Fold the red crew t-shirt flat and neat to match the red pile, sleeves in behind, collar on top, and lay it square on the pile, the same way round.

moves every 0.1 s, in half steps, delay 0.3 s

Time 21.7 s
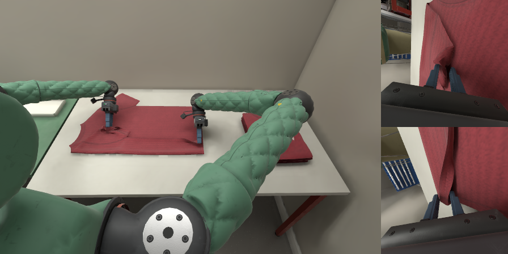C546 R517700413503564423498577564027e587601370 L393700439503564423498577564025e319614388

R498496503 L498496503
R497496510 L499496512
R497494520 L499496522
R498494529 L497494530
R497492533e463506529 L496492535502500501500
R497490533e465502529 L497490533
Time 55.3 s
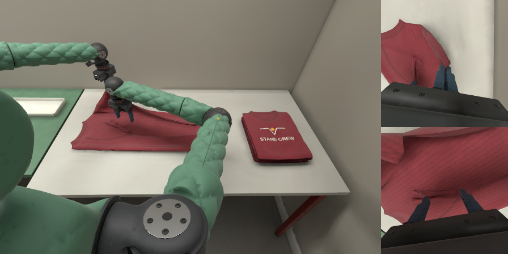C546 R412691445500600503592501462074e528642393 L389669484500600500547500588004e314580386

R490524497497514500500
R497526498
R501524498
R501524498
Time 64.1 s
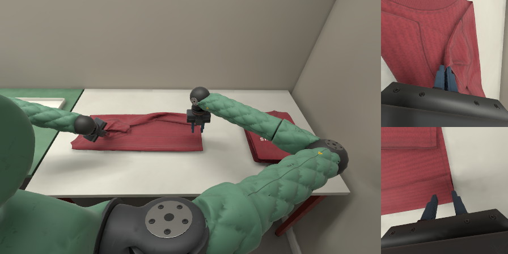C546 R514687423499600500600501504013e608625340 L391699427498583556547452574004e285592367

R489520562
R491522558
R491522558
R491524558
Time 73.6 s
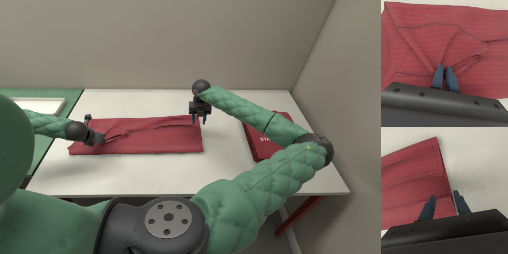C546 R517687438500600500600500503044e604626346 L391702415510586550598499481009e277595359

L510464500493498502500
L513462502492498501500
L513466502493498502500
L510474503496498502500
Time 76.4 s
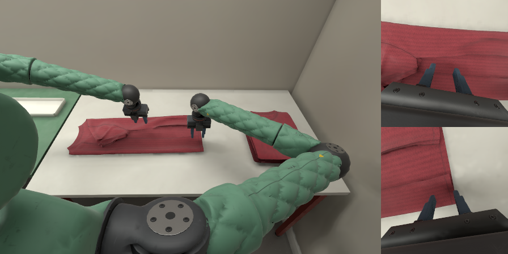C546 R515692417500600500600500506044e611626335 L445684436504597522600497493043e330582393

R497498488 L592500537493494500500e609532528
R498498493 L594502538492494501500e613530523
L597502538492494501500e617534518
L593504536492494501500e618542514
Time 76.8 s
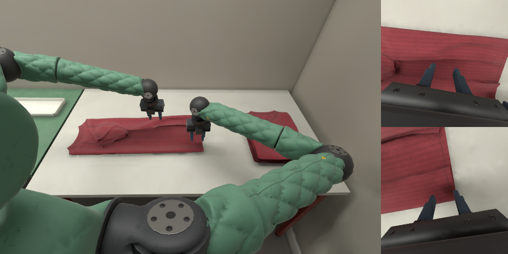C546 R514693413500600500600500507044e612626334 L464684444503599516600498497043e349586398

L593504536493494500500e617544508
L589504532494494501500e616544502
L584506528494494501500e616548500
L573506526493496500500e608548494
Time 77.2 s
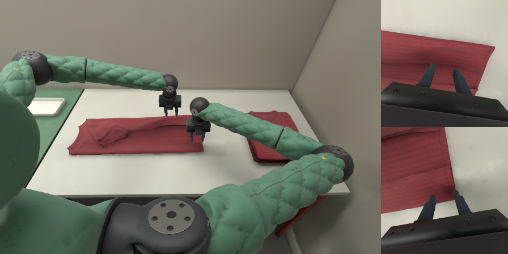C546 R514693413500600500600500507044e612626334 L484686452501600509600499501043e371592401

L566510519492496501500e604550488
L553508513494496501500e594542488
L545510507496496499500e578540486
L529514505498496499500e560536487
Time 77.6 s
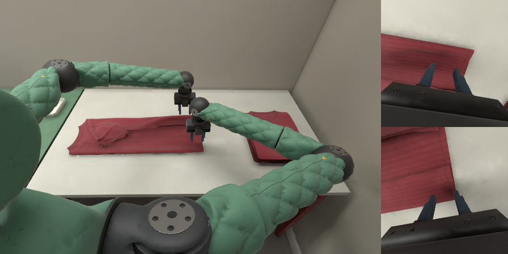C546 R514693413500600500600500507044e612626334 L503688459500600502600500505043e391599400

L522518501500498500500
L513516502
L510516500
R500496497 L506512499
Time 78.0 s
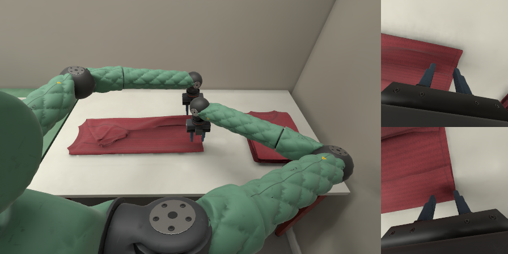C546 R514693413500600500600500507044e612626334 L509691460500600500600500507043e401603399

L502506497
L500500497
hold
hold
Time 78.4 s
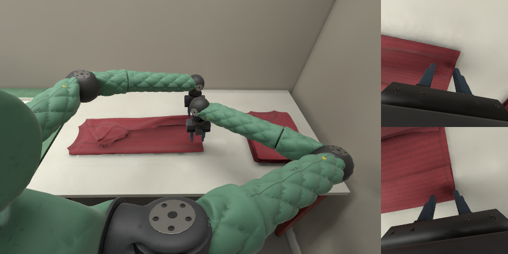C546 R515693413500600500600501507044e612626334 L511695460500600500600500507043e404606398

hold
hold
hold
L498494496
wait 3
R498502499 L498500499
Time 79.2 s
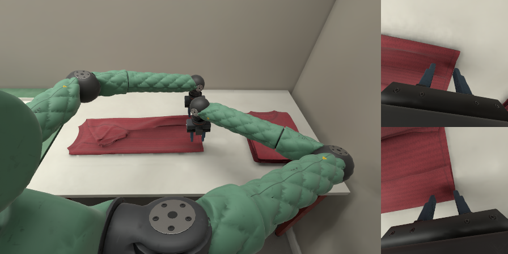C546 R515693413500600500600501507044e612626334 L511695460500600500600500507043e404606398

R498508499 L498506499
R497516498 L498514499
R497522498 L498520496
R496528499 L498526496
R497532500 L498530496
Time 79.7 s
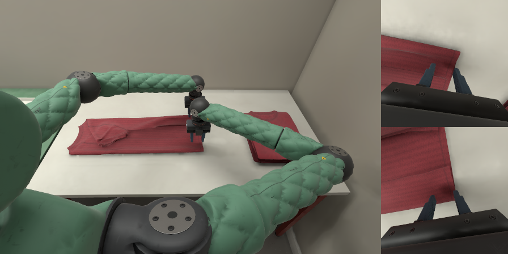C546 R514696413500600500600500507044e611627334 L511697460500600500600500507043e404607398

R498532499 L500528497e531532489
R498528499 L500522497e533526490
R497520498 L500514497
R497510498 L497510498
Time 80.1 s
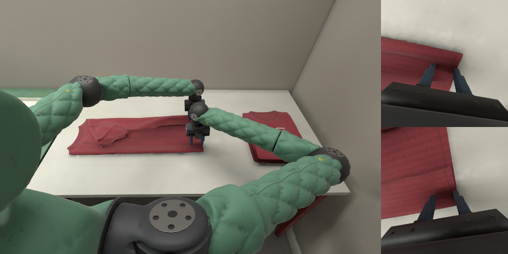C546 R514703413500600500600500507044e611630334 L511703460500600500600500507043e405611397

R497504498
hold
hold
hold
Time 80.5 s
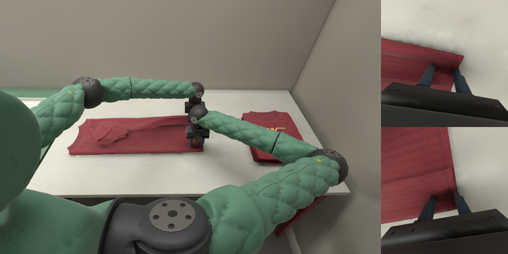C546 R514705413500600500600500507044e610631334 L511705460500600500600500507043e406612397

hold
R498504499500500500497 L498504496500500500497
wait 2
R497502498500500500497
R497502498500500500497 L497504498500500500497
hold
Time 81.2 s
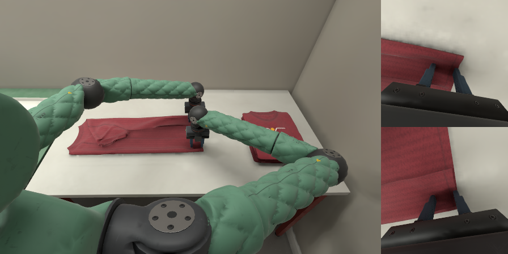C546 R514705413500600500600500507041e610631334 L511705460500600500600500507041e407612397

R500502497499500502497 L497502498499500502497
hold
R500504497500500500497 L497504498500500500497
hold
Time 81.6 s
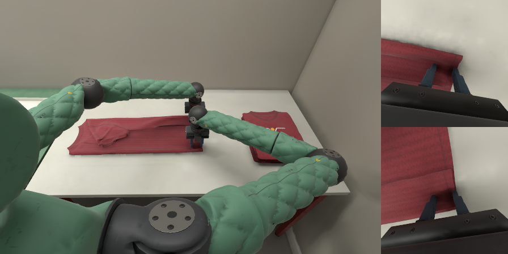C546 R514705413500600500600500507036e610631334 L511705460500600500600500507036e407612397

R497502498500500500497 L497504498500500500497
L497504498
R500504497500500500497 L497504498500500500497
hold
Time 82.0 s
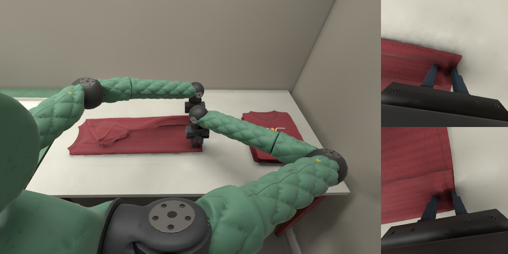C546 R514705413500600500600500507032e610631334 L511705460500600500600500507032e407612397

R500502497500500500497 L497504498500500500497
hold
R497504498500500500497 L497504498500500500497
hold
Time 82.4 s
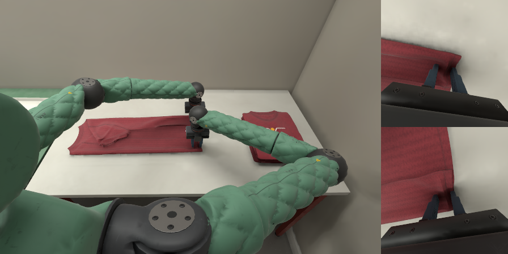C546 R514705413500600500600500507028e610631334 L511705460500600500600500507028e407612397

R498502496500500500497 L495504496500500500497
hold
R498504499499500502497 L497504498500498500497
hold
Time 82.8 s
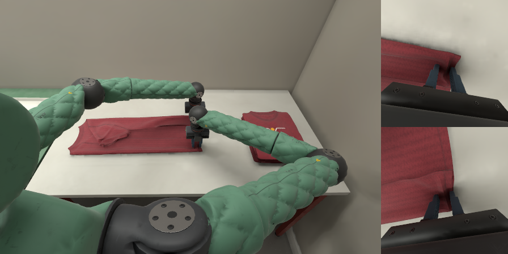C546 R514705413500600500600500507024e610631334 L511705460500600500600500507025e407612397

R498502496500500500497 L498504496500500500497
hold
R500504497500500500497 L497504498500500500497
hold
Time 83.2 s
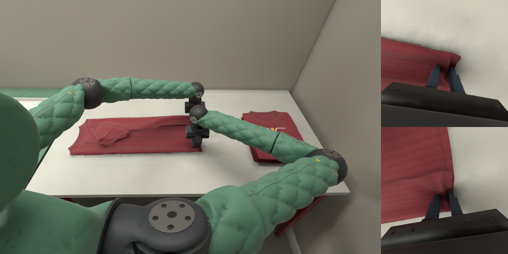C546 R514705413500600500600500507021e610631334 L511705460500600500600500507021e407612397

R500502497500500500497 L495504496500500500497
hold
R497504498500500500497 L497504498498500499497
hold
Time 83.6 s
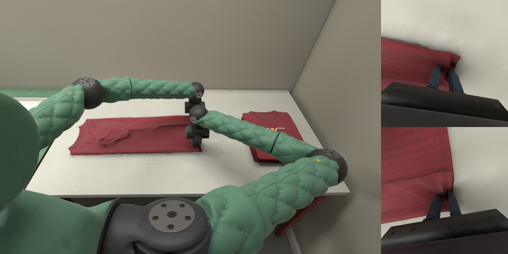C546 R514705413500600500600500507017e610631334 L511705460500600501600500507018e407612397

R497502498500500500497 L498504496500500500497
hold
R500504497500500500497 L498504496500500500497
hold
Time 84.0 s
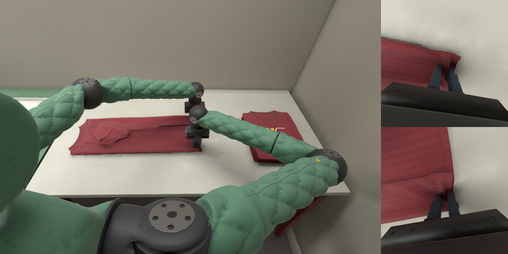C546 R514705413500600500600500507014e610631334 L511705460500600500600500507015e406612397

R500502497500500500497 L498504496500500500497
hold
R497502498500500500497 L498504496500500500497
hold
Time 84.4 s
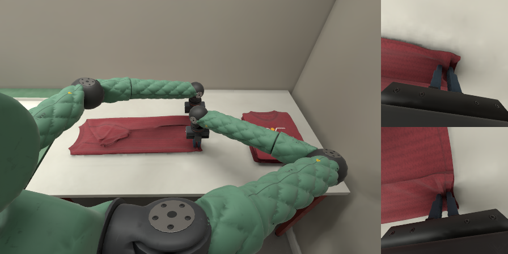C546 R514705413500600500600500507011e610631334 L511705460500600500600500507013e407612397

R497504498500500500497 L497504498498500499497
hold
R500502497
hold
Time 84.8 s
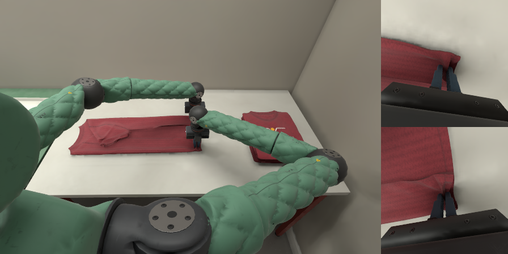C546 R514705413500600500600500507005e610631334 L511705460500600500600500507009e407612397

L498504496500500500497
R498502496500500500506 L498504496500500500506
L498504496500500500506
hold
R500502497500500500506 L497504498500500500506
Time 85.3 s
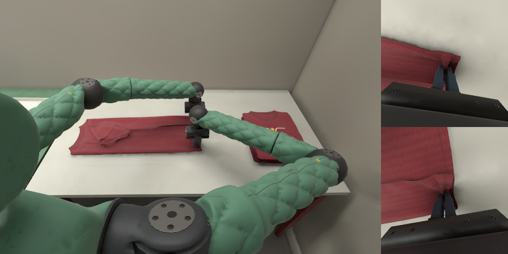C546 R514705413500600500600500507005e610631334 L511705460500600500600500507007e407612397

hold
R497502498500500500490 L498502496500500500490
R497498498 L495498496
R495492496 L492492497
R492480497 L490482497
R488470496 L488470496
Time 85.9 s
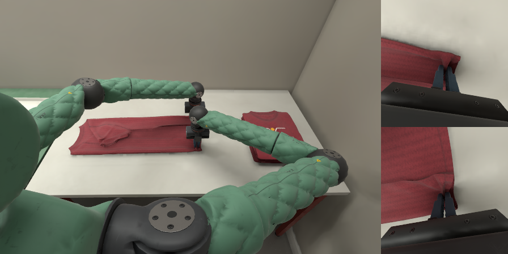C546 R514705413500600500600500507005e610631334 L511705460500600500600500507007e406612397

R485460496e495490514 L486460495
R485458496e494488515 L485458496
R487462498 L487460498
R490468497 L490466497e507494498
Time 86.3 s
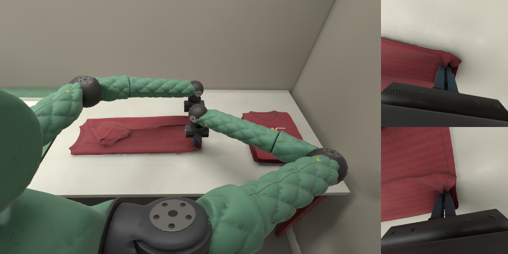C546 R513702413500600500600500507005e610629335 L509701460500600500600500507004e403609398

R491474498 L492474497e514498498
R494482498 L494482498e515504496
Le516514495
hold
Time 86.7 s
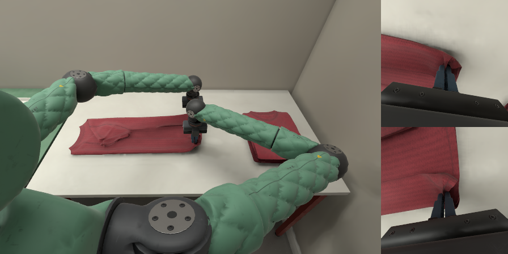C546 R510694413500600500600500507005e610627337 L507694460500600500600500507004e400604399

L497496498
hold
hold
hold
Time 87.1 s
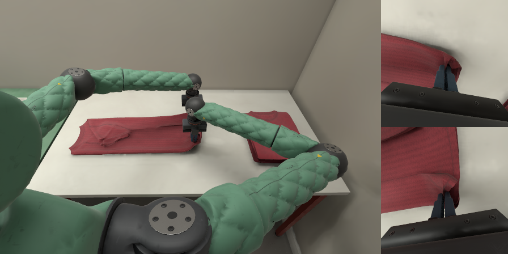C546 R510693413500600500600500507005e610627337 L507693460500600500600500507004e399604399

hold
R501500498 L500502497
R503506500 L502506497
R506514499 L505514496
R508520499 L510518497
R511524498 L511524498
R513526500 L512526497
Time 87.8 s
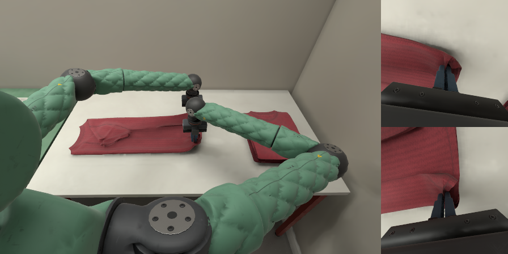C546 R511694413500600500600500507005e610628336 L507694460500600500600500507004e400605399

R510524500 L511526496e544530488
R510522500 L508522496
R506516499 L507514498
R503510500 L504508495
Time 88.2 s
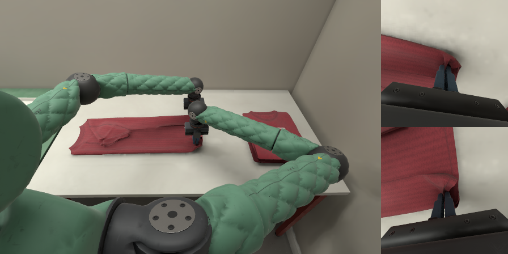C546 R513700414500600500600500507005e610629335 L510700459500600500600500507004e404609397

hold
L498498499
hold
hold
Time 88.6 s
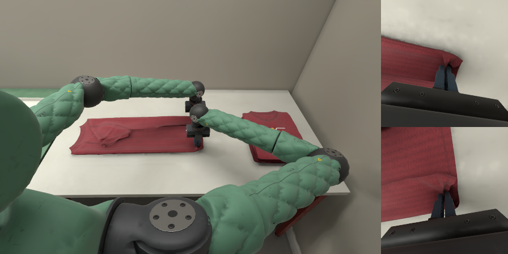C546 R515704414500600500600500507005e611630334 L512703459500600500600500507004e406611397

R500498497500500500533 L498498496500500500534
hold
hold
hold
